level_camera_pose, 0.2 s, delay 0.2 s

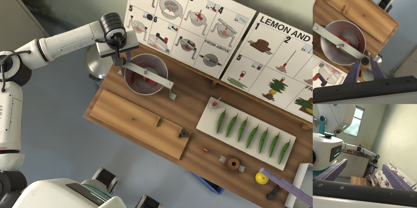R 204 650 -66, -81 7 59, 57 -16 81, 128. L -122 993 394, 0 100 0, -96 0 -29, 35. Base. Camera 1915, 0 97 22, 100 0 0
R551663233419507559557484581128 L469748349500600500404500471035 B500500500

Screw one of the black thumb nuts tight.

L469748349500600500458500409035
